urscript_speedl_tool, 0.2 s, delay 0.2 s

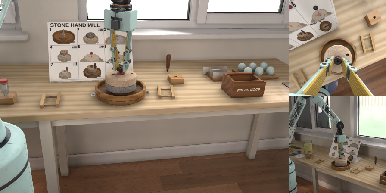R -88 443 1229, 0 100 0, 93 0 -38, 33. Base. Camera 586, 2 43 90, 100 -4 0

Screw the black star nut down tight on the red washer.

speedl(in_tool([0.000, 0.000, 0.000, 0.00, -0.01, -0.53]), a=5)
rq_move(193)
set_base([0.000, 0.000, 0.00])
